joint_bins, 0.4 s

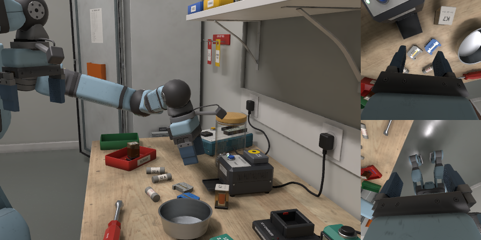R joints 105 16 -85 98 -75 97 -97, 511 9 299, 0 0 -100, 0 -100 0, 94. L joints 63 46 -56 94 58 -96 54, 680 355 114, 27 10 -96, 27 -96 -2, 62. Torso joints 297. Camera 1132 -410 425, -53 82 -23, 84 55 0

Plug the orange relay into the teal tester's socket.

128 128 128 128 128 128 128 255 136 95 118 77 108 147 135 169 129
